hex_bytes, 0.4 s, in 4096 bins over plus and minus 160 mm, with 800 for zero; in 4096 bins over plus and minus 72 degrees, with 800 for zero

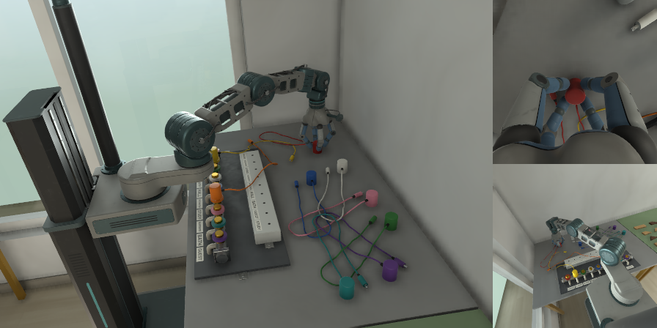R 206 756 1361, 0 100 0, -100 0 -5, 34, tips 0 -26 157, 27 0 157, 0 27 157, -26 0 157. Base. Camera 782, -5 52 85, 100 10 0

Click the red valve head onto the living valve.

800800800800800800EB080096271F5F48006868005F3686A0C80067C800800800
